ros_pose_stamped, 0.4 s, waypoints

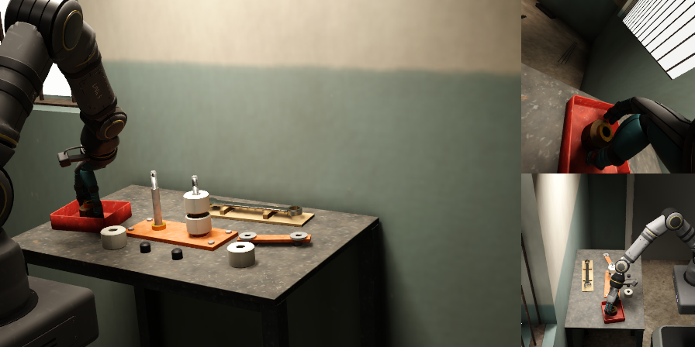R 500 200 835, 1 0 -100, 51 86 0, 55, tips 13 5 105, 21 73 105, 6 73 105. Base. Camera -609 -860 1319, 82 50 -28, 51 -86 -6
pose: {position: {x: 0.5002, y: 0.2002, z: 0.8350}, orientation: {x: 0.265, y: 0.964, z: 0.000, w: 0.003}}
gripper: {position: 0.0552}
thumb: {thumb_x: 0.0125, thumb_y: 0.0053, thumb_z: 0.1045}
index: {index_x: 0.0205, index_y: 0.0729, index_z: 0.1055}
middle: {middle_x: 0.0058, middle_y: 0.0733, middle_z: 0.1051}
base: {forward: 0.0000, left: 0.0000, turn_left: 0.000}

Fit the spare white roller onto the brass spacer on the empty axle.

pose: {position: {x: 0.4992, y: 0.1943, z: 0.8611}, orientation: {x: 0.267, y: 0.964, z: 0.000, w: 0.003}}
gripper: {position: 0.0561}
thumb: {thumb_x: 0.0127, thumb_y: 0.0044, thumb_z: 0.1045}
index: {index_x: 0.0205, index_y: 0.0732, index_z: 0.1055}
middle: {middle_x: 0.0057, middle_y: 0.0735, middle_z: 0.1052}
base: {forward: -0.0001, left: 0.0000, turn_left: 0.000}
